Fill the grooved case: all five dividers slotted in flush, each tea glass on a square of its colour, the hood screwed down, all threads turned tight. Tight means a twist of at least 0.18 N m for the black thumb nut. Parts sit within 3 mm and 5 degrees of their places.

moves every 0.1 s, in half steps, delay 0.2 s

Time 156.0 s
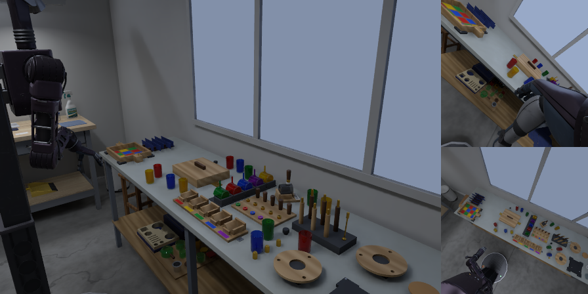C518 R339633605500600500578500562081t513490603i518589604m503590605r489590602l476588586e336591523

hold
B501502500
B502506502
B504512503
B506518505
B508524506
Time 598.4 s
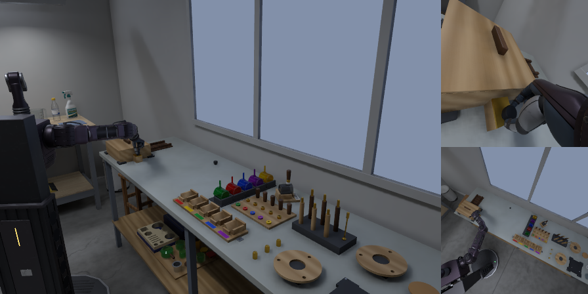C518 R360662742500600499523501597013t509521604i513554605m505538553r491535547l482535543e370603655

R498498498500518498500t509517496
R498498498500512498500
R500498498500508500500
R500498498500508500500
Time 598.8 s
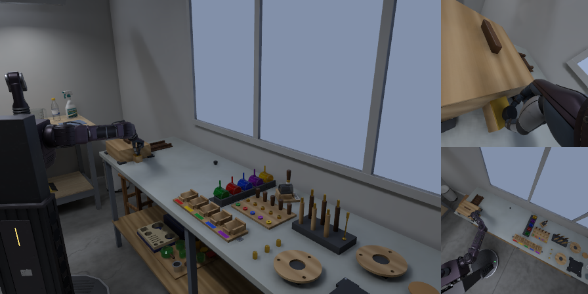C518 R360662742500600499536501593013t508521604i513554605m505538553r491536547l482535543e368603656

R498498498500498500500t510517496
hold
hold
Rt511518495
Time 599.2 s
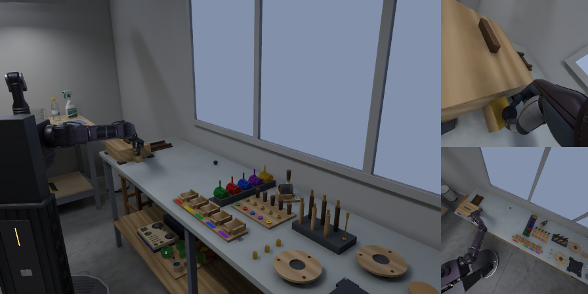C518 R360662742500600499536501593013t508521604i513554605m505538553r491536547l482535543e368603656

hold
Rt507512498i501491498
Rt501503500i500498500
Rt500498500i500501500
Rt500496500i500503500
Rt501495500i500505500m500500501r500500501l500500501
Rt503497500i500506500m500499504
Rt503499500i500504500m500500505r500498505l500498504
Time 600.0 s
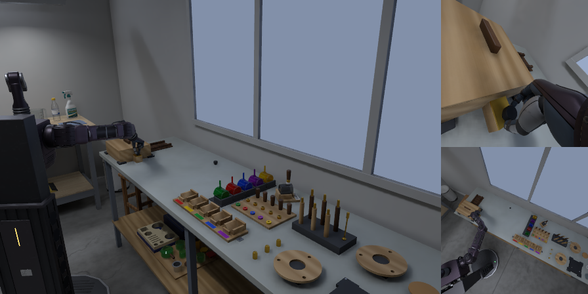C518 R360662742500600499536501593018t509517605i513558606m505538553r491536548l482535543e368603656

Rt503501500i500501500m500500505r500499504l500499503
Rm500500505r500499502l501498503
Rm500499504r500500502l501499503
Rm500499503
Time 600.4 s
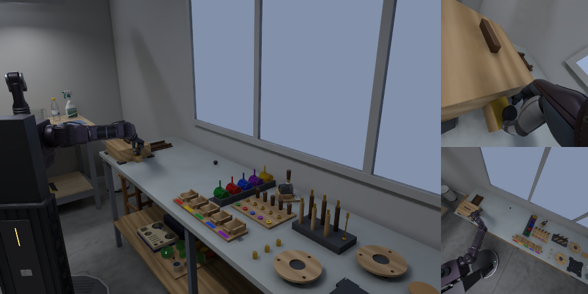C518 R360662742500600499536501593020t512516605i513561606m505537559r491534552l481533547e368603656

Rr500500503
Rl500500501
hold
Rr500500501
R498498496
R497496494
hold
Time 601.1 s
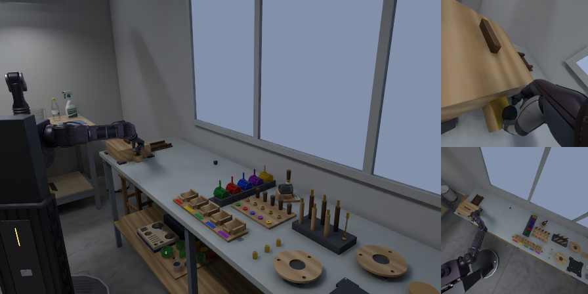C518 R360662742500600499536501593019t512517605i513561606m505536562r491534555l482532550e369603656

hold
hold
R498500498t501505500i500494500
hold
R498500498t501505500i500494500
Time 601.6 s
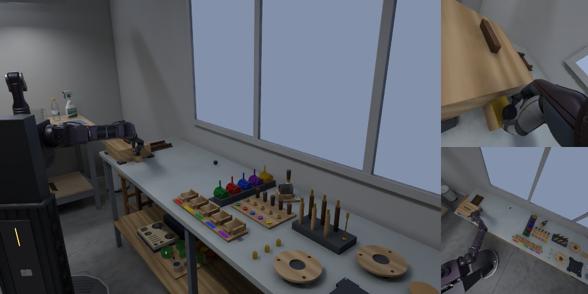C518 R360661742500600499536501593019t512517605i513561606m505536562r491534555l482532550e369603656

Rt500505500i500499499
Rt500503499i500494498
R498498498500502500500t501510497i502486496m500500499r500500499l501501499
R498498498500512500500t502517495i503479494m500500497r500500497l501500498
R498498498500522498500t502519494i504478493
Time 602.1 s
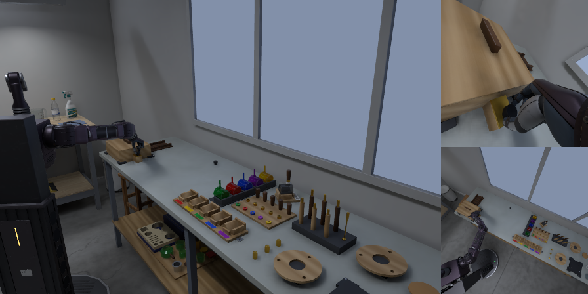C518 R360662742500600499536501593013t513522605i513558605m505536562r492534555l482532550e369603656

R496498498500532498500t502519494i503479493m500500497l501500498
R496498498500536500500m500500497r500500498l501500498
R496498498500538500500t504519494r500500498
R498498498500536500500i501479492m500500497r500500498l500500498
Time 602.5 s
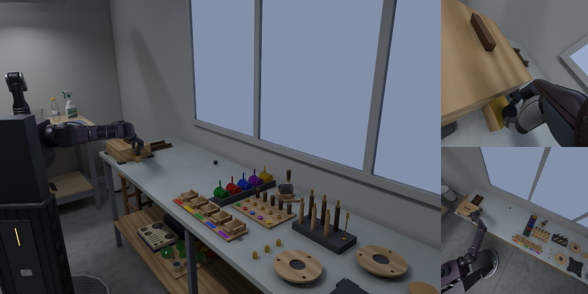C518 R360662742500600499551500586011t511523604i515556606m505536559r492534552l483533547e366603658

R498498496500532500500
R500498496500530500500t508519494m500500498r500500498l500500498
R501498494500526498500
R499498494500522498500t511519494m500501498r500501498l500501499
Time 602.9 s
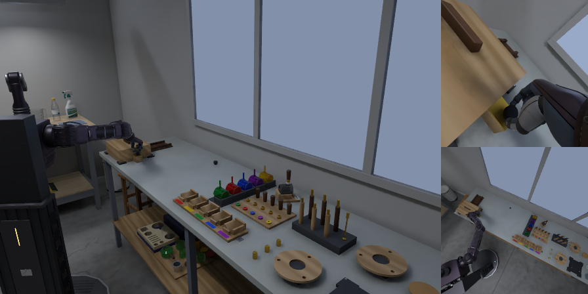C518 R359662742499600500570501572010t508523604i514556606m505537555r492534550l482533545e362604661

R498498496500518500500
R498498496500516500500
R498498496500510500500t513520494i502480493r500501499l500501499
hold
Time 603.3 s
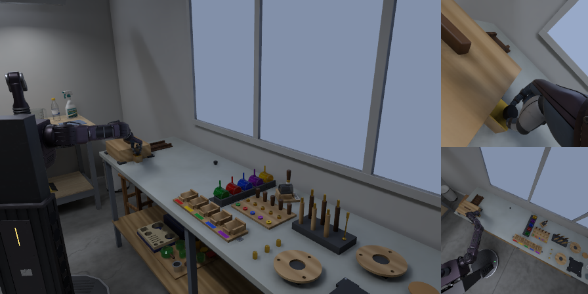C518 R359662742500600500579500561011t507523604i514555605m505537553r492535548l482534544e359604663

hold
R498498496498502500500t514520493r499501499l500501500
hold
Rt515520493
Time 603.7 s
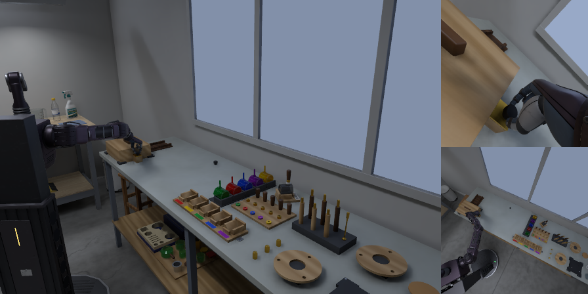C518 R360662742500600500581500559011t508523604i516555606m505538553r492536547l482535543e358604663

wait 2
Rt507510498i499489497
R496496498t499500500i500499500
Rt499498500i500502500
Rt501496500i501504500
Rt502493500i499506500m500499502r500500501l500500501
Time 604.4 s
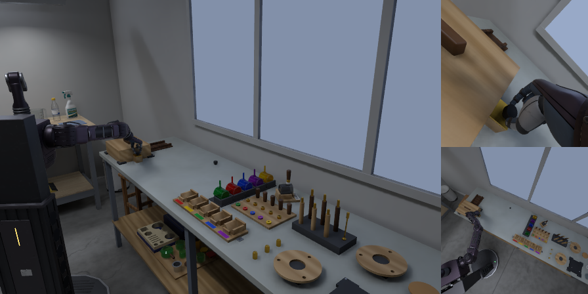C518 R359662742500600499581501559012t507522604i516557606m505538553r491536547l482535543e358604663

Rt504494500i499506499m500500505r500500503l500498504
Ri497503499m500499506r500499504l500499503
Rm500500505r501498506l501498504
Rt501500500m500500504l501499503
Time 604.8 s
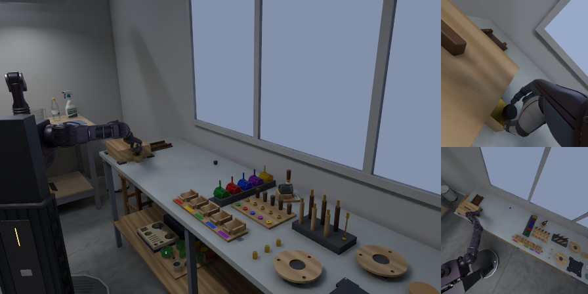C518 R359661742500600499581501558021t510516604i515563606m505537556r491536549l481534545e358604663

Rt501500500m500500503l501499503
Rr500500502
R498490498
R498478498l500500501
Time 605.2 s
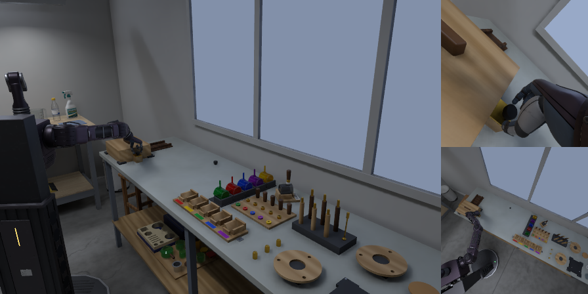C518 R359661742500600499581501558022t512515604i513564605m505536562r492534554l482533549e358604663

R504464496500498500500e512476497
R517454494502492500500
R533466490502484500500
R552494484500474500500
